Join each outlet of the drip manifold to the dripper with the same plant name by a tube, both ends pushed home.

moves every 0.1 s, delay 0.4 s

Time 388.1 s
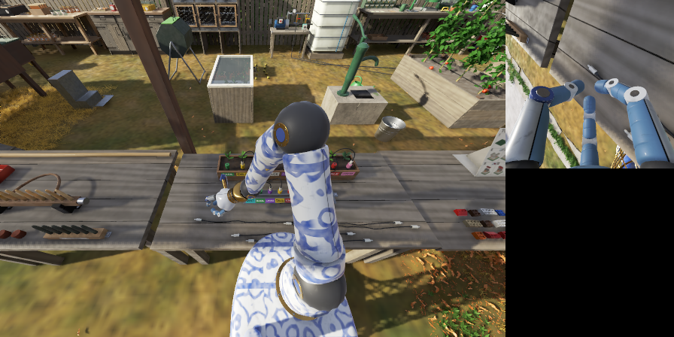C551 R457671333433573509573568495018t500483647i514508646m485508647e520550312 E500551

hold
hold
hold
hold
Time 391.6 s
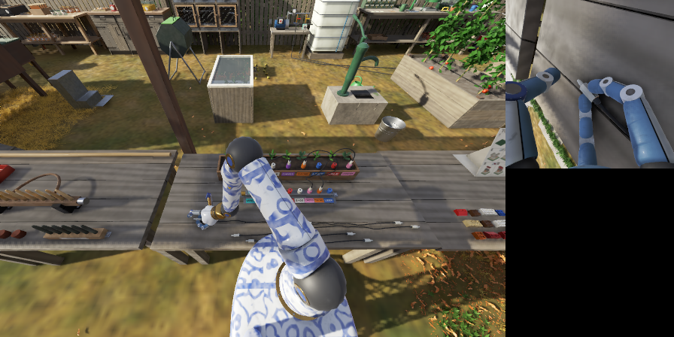C551 R434704331430571509570571491035t500448647i512500643m488499643e496580324 E500551

Ri478494484m522495485
hold
Ri479497487m521498487
Ri479499488
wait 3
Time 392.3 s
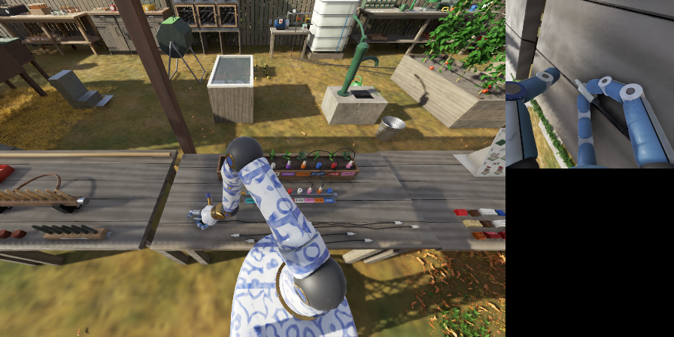C551 R434704331430571509570570491035t500448647i511497641m488497642e496580324 E500551

hold
R500484500
R501468502501499500500
R504456508504495497500
R507450517508490494500e533457486
R511450524511486492500e540461489
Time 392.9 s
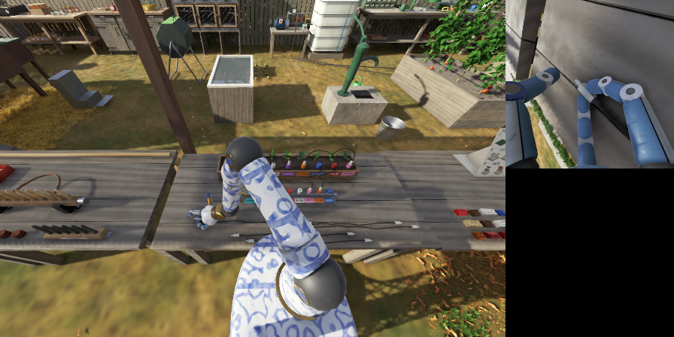C551 R434704331430571509570570491035t500448647i511497641m488497642e496580324 E500551

R513454527513485492500e541470492
R512460527514486492500e539478495
R511463525514487492500e526480489
R510468526515488491500e500479475
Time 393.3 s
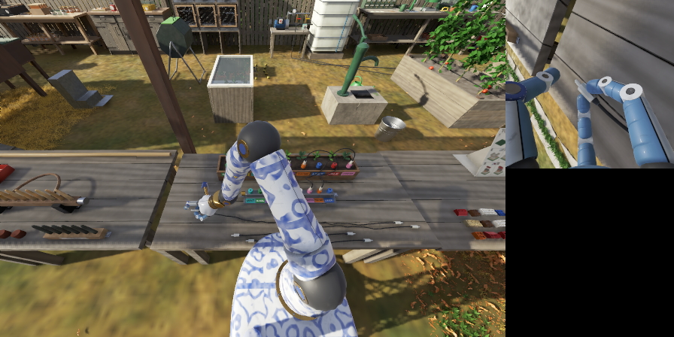C551 R436687335432573508574568501035t500448647i511497641m488497642e505564319 E500551

R510476526516489487500e478481465
R511484528516490483500
R512492529517490481500
R512497529517490479500
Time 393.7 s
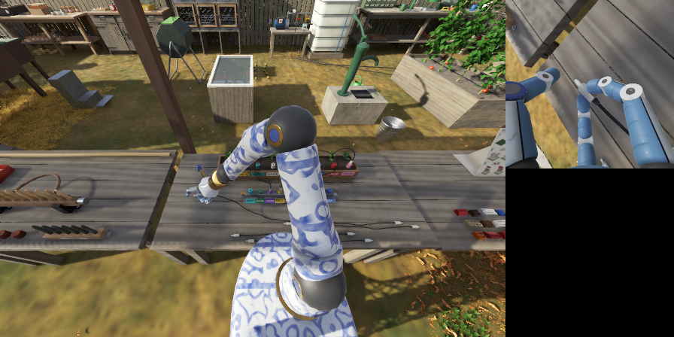C551 R442667347441580511578553532035t500448647i511497641m488497642e519553314 E500551

R512500529517491476500
R512500529517492474500
R512500529517492473500
R512499530517491471500
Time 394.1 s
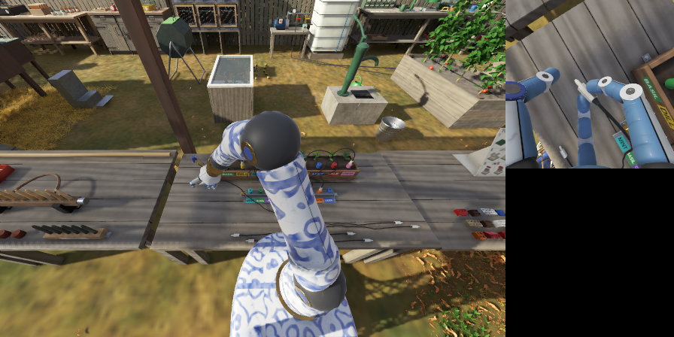C551 R447662360459588524581523554035t500448647i511497641m488497642e508547301 E500551

R512498531517491469500
R512495531516491469500
R513493532516491468500
R514498533515491469500
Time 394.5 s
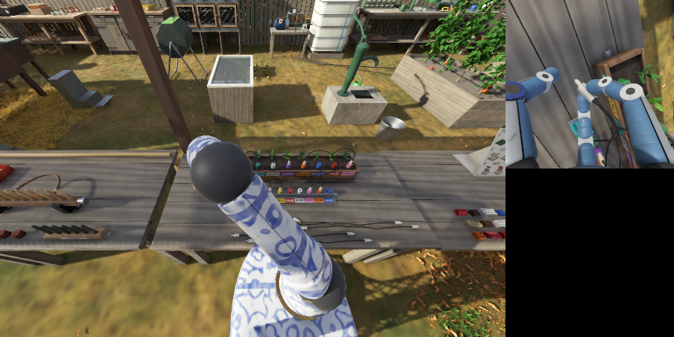C551 R454662374488590542573480565035t500448647i511497641m488497642e489553290 E500551

R514507533513491471500
R512517527509493479500
R508523517505496489500
R505520508
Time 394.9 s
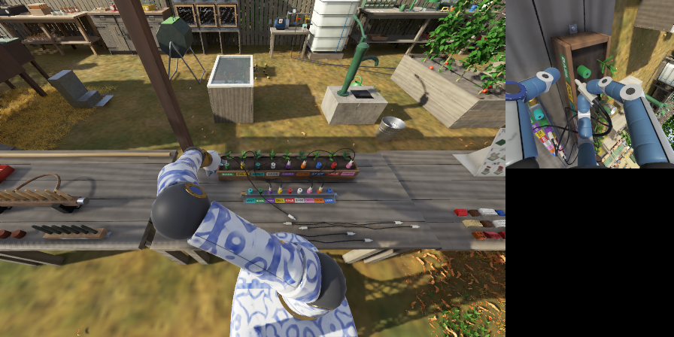C551 R460659389519577561545438564035t500448647i511497641m488497642e470570281 E500551

R503511502
hold
hold
hold
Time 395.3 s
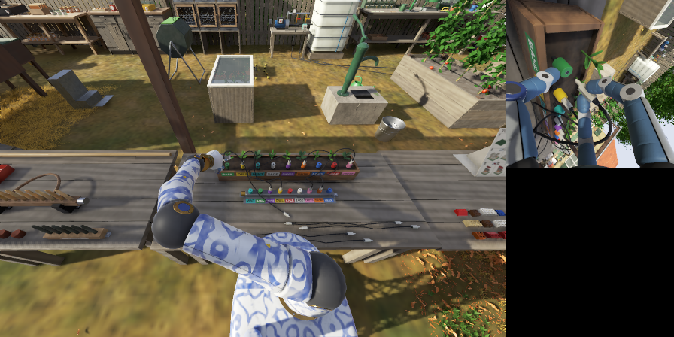C551 R465666399531564571522423560035t500448647i511497641m488497642e461589282 E500551

hold
hold
hold
hold
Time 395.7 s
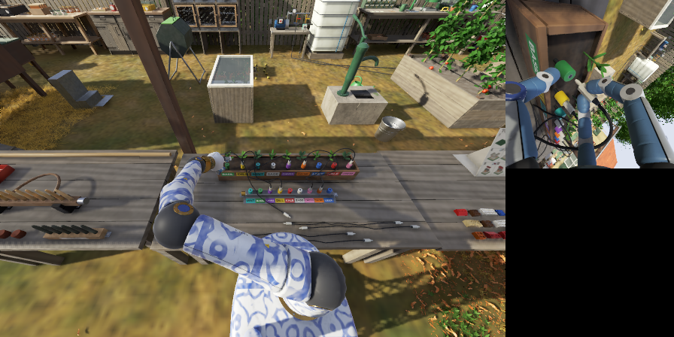C551 R466667399531563571522423559035t500448647i511497641m488497642e461591283 E500551

hold
hold
hold
hold
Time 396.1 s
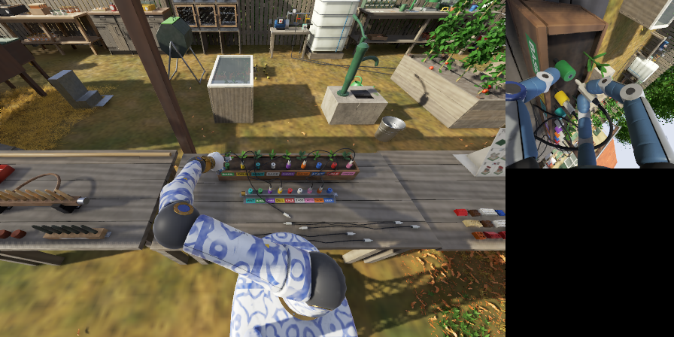C551 R466667399531563571522423559035t500448647i511497641m488497642e461591283 E500551

hold
hold
hold
R500502500500500499500
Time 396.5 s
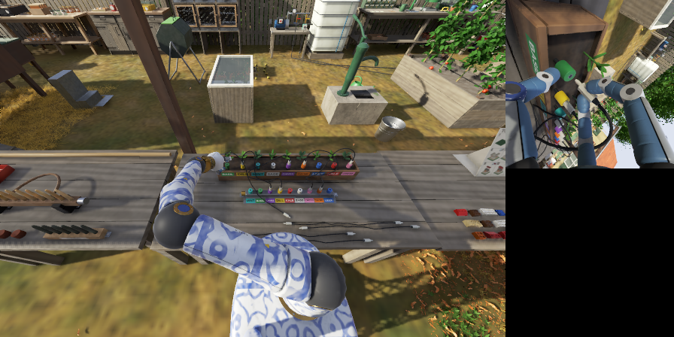C551 R466667399531563571522423559035t500448647i511497641m488497642e461591283 E500551

R501504499
R501504499501499498500
R501504500
R502505500500499499500
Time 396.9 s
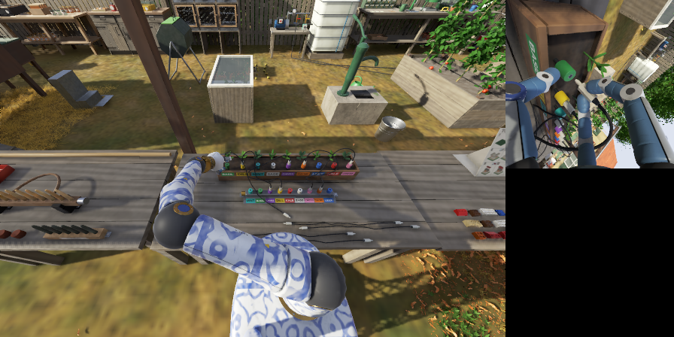C551 R466667399531563571522423559035t500448647i511497641m488497642e461591283 E500551

R502504501
R502504501
R502504502
R502505501
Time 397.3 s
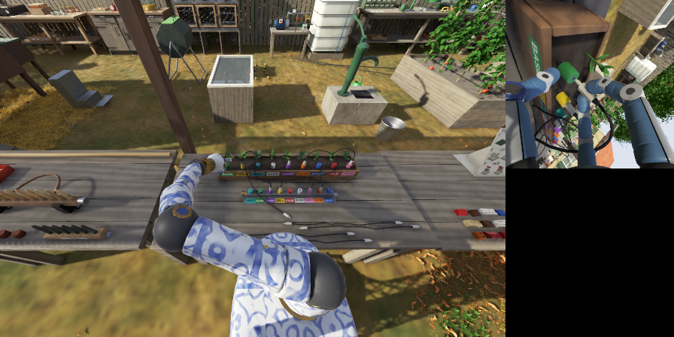C551 R466669399532562572520422559035t500448647i511497641m488497642e460593282 E500551

R500505499
R499505498
R499506498
R499507499
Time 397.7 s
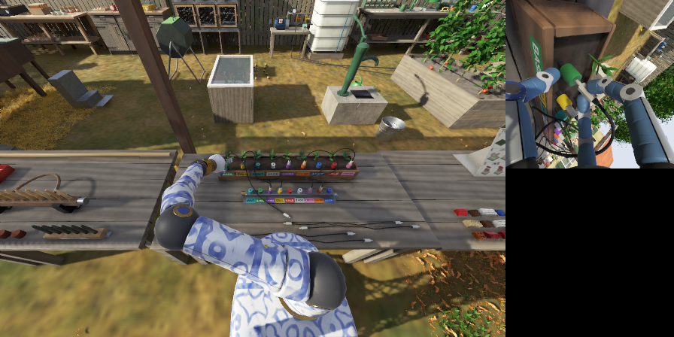C551 R467671399532562572519422559035t500448647i511497641m488497642e460594283 E500551

R500507499
R500504500
R500502501t500497501
Rt500496501
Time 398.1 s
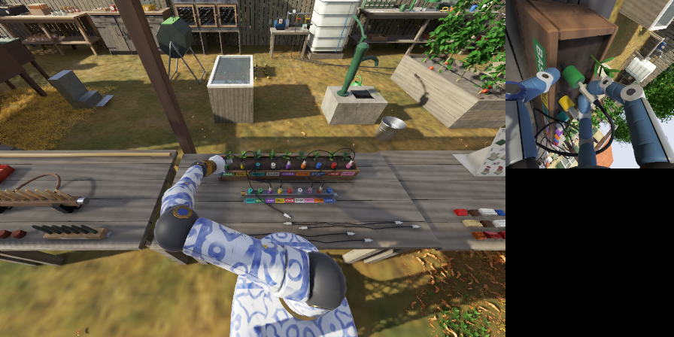C551 R466672399532562572519422559035t500448647i510499641m487498642e459595283 E500551

Rt500495501
Rt500494500
Rt500493500
Rt500502500i501508504m501508503
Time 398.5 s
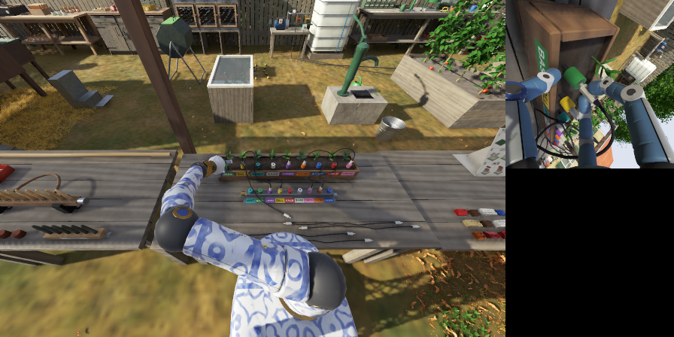C551 R466673399532562572519422559034t500449647i510500641m487499642e459596283 E500551

R500502501499501501500t500507500i505510506m497511505
R501502501497502502500t500511500i505509505m497510504
R501500502491505506500t500512500
R501497501484508511500t500512499
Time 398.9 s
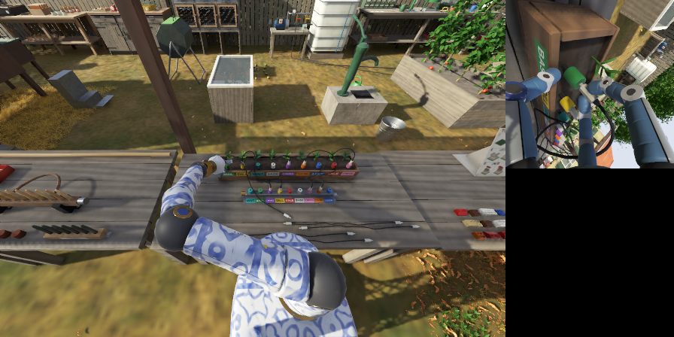C551 R466673399532562572519422559034t500449647i510499641m487499642e459595283 E500551

R502492500477510516500t500513499
R502489501472512520500t500511500i508505500m492505500
R502486503469514522500t500507500
R503486505469514521500
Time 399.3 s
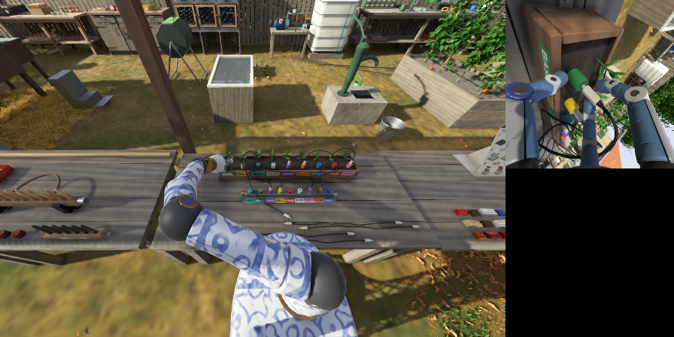C551 R467674399531571564528429565034t500460647i515509647m484509647e462592287 E500551

R504488505474511518500i504502500
R504492505480508515500
R503496503488505509500
hold
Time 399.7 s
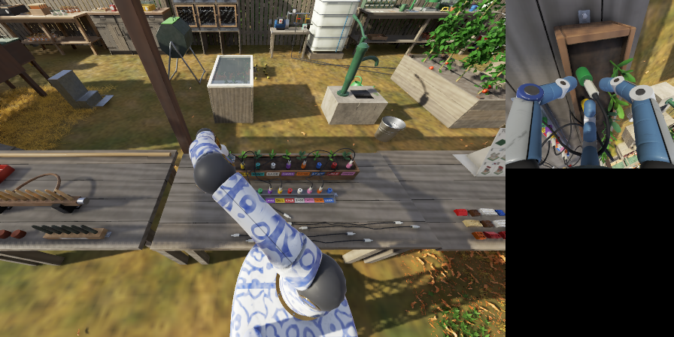C551 R466670398516596525556470578036t500472647i521512647m478513646e479579308 E500551

hold
hold
hold
hold
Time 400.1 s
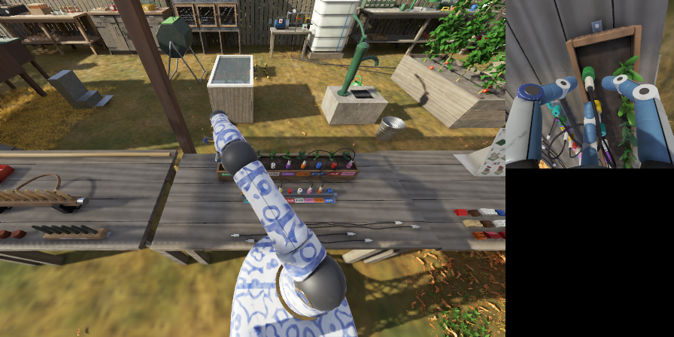C551 R467667399500600501567500575039t500472646i524514647m476514647e493583324 E500551

R501501499
hold
hold
hold
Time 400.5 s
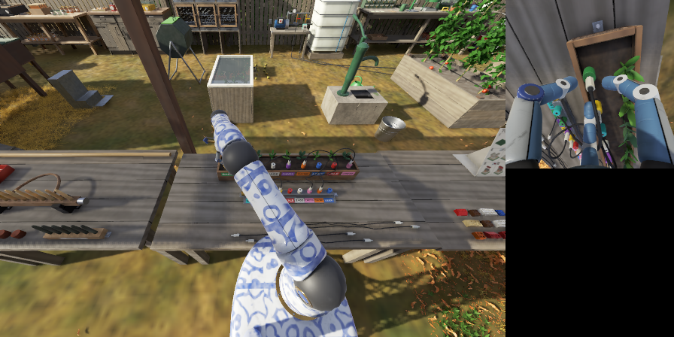C551 R467667399500600500567500575039t500473646i524514647m476514647e493583324 E500551

hold
hold
hold
hold
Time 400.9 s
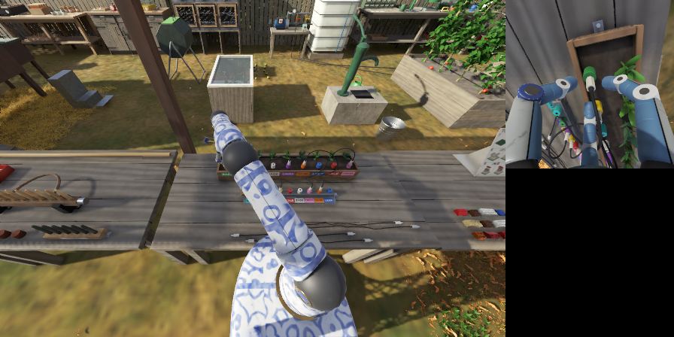C551 R467668399500600500567500575039t500473646i524514647m476514647e493583324 E500551

R499500501t500505500i495498500m504497500
R498500502
R498500501t500505500i495497500m504497500
Rt500505500i495497500m505498500
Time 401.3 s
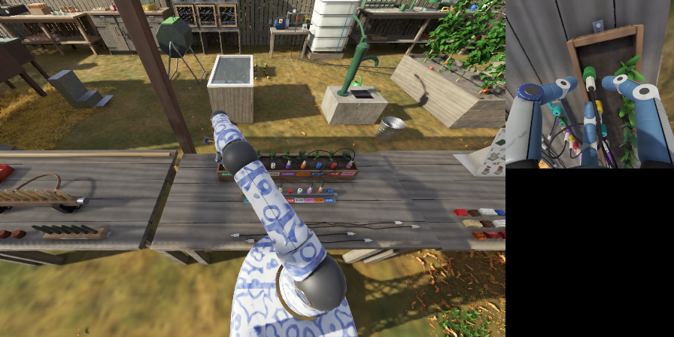C551 R467668399500600500567500575039t500472646i524514647m476514647e493583324 E500551

Rt500505500i496497500m505498500
R500500500t500505500i495497500m505498500
Rt500505500i495497500m505497500
Rt500505500i495497500m504497500
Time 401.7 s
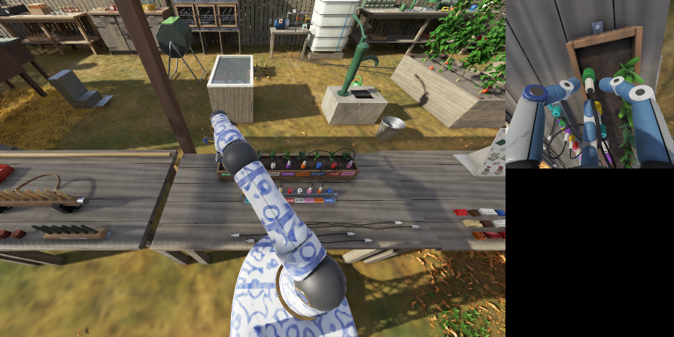C551 R467668399500600500567500575029t500478646i519511647m480511647e493584325 E500551

R500500500t500505500i495497500m505497500
Rt500505500i495497500m505497500
Rt500505500i495497500m505497500
Rt500505500i499500499m501500499
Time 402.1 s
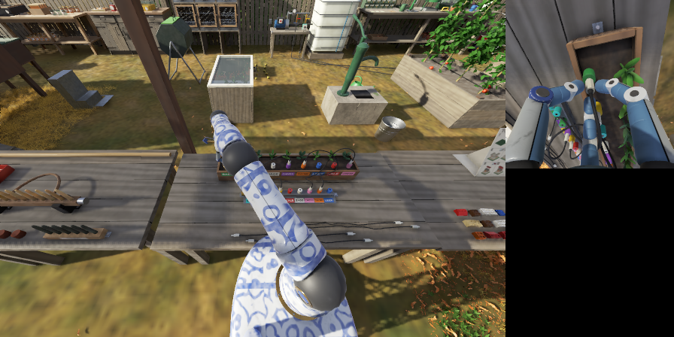C551 R467668399500600500567500575017t500484647i514508647m485509647e493584325 E500551

R500501500t500506497i491495495m508495495
R500502500t500507497i490494495m510494495
R500502500
R500503499
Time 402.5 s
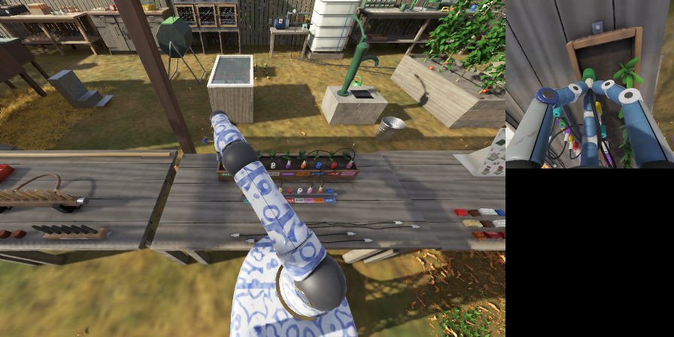C551 R467668399500600500567500575009t500489647i511506648m489506648e493584325 E500551

R500505499
R500507499
R500509499
R500510499
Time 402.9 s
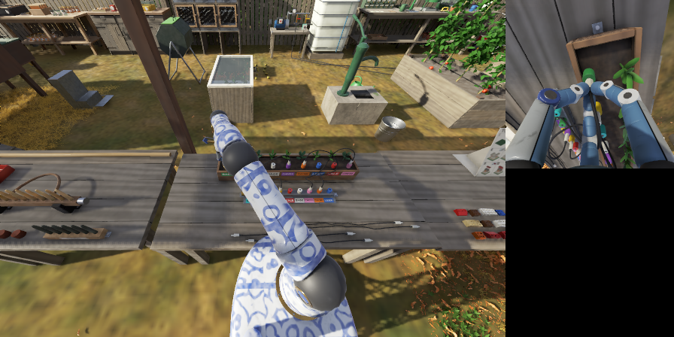C551 R466668399500600500567500575005t500491647i509505647m490505647e493584325 E500551

R500511500
R500513500
R500514500
R500514500
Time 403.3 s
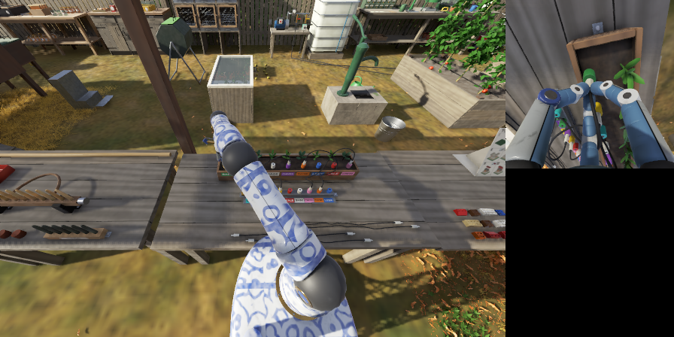C551 R466668399500600501567500575004t500491647i509505647m490505647e493584325 E500551

R500512499
hold
hold
R500510500t500504498i493497497m507497497
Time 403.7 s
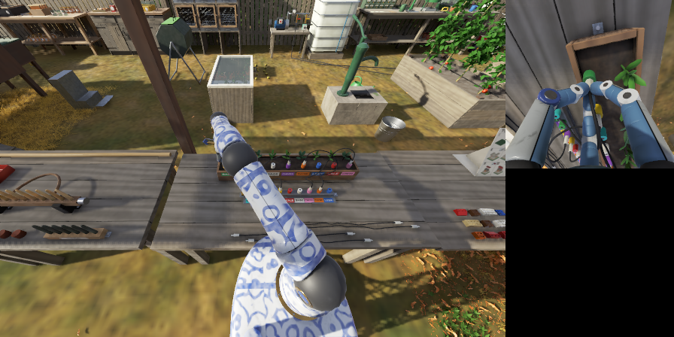C551 R466670399500600501567500575004t500491647i509504647m490505646e492585325 E500551

R500507500t500500499i498499498m502499498
R500505500t500495500i503503500m497502500
R500501499t500493500i505504500m496503500
R501493499t500493501i506504501m495504501
R501482500t500496500i505504500
R501464500t500499500i502501500
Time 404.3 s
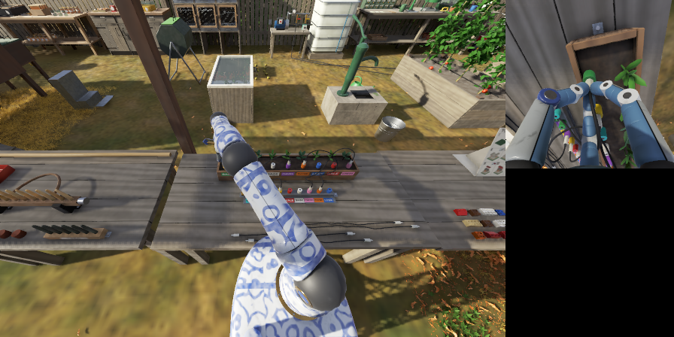C551 R466670399500600501567500575005t500490646i509504647m490505646e492585325 E500551

R500453500m500501500
R500457500m501500500
R500471499
R500485500
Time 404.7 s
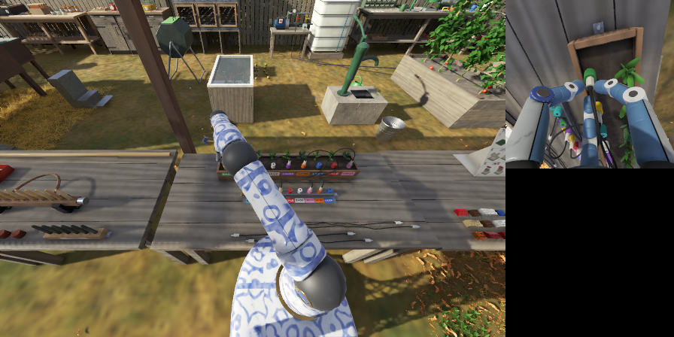C551 R466666399500600500567500575017t500483647i514508647m486508647e493583324 E500551

R500495500
hold
hold
hold
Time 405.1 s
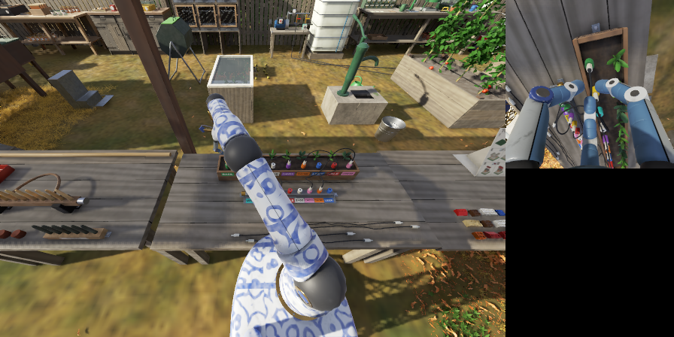C551 R466649399500600501567500575018t500483647i515509647m486509647e495578323 E500551

hold
R499500499
hold
hold
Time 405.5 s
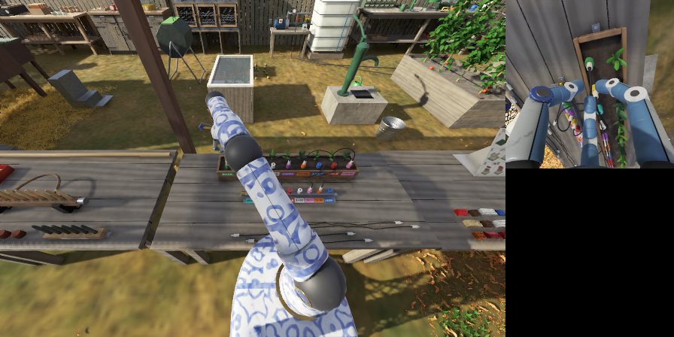C551 R466648399500600500567500575018t500483647i515509647m486509647e496578323 E500551

hold
B497497500
B490490500
B481481500
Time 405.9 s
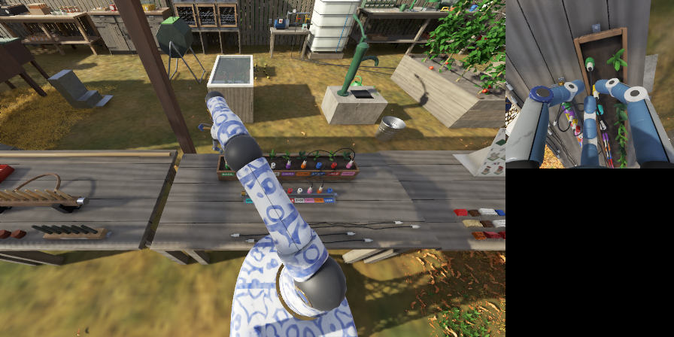C551 R466648398500600500567500575018t500483647i515509647m486509647e495578323 E500551

B475476500
B474475500
B479480500
B489489500
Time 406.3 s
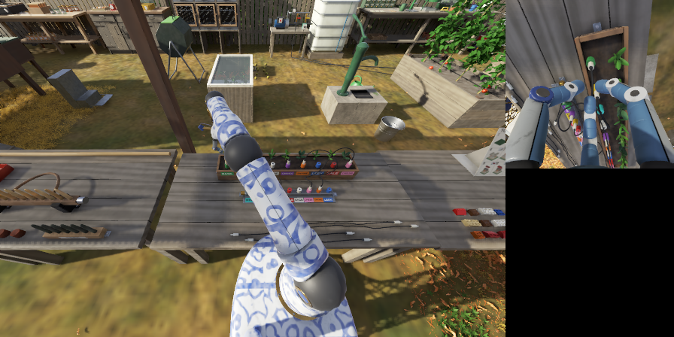C551 R466648398500600500567500575018t500483647i515509647m486509647e496577322 E500551

hold
hold
hold
hold
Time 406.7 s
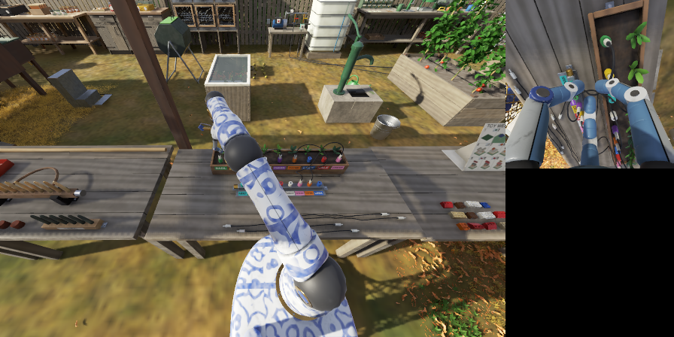C551 R466648399500600500567500575018t500483647i515509647m486509647e496578322 E500551

hold
hold
hold
R507503495497494500500
